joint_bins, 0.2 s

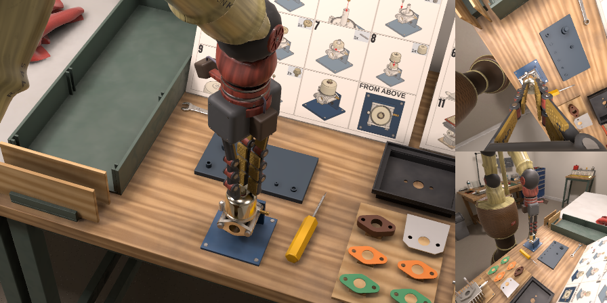R joints 19 16 24 99 0 41 105, 546 -174 124, 0 0 -100, 84 -55 0, 16. Torso joints 246. Base. Camera -183 -324 947, 68 16 -71, 25 -97 2

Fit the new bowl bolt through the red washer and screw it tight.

128 128 129 128 128 128 41 31 128 128 128 128
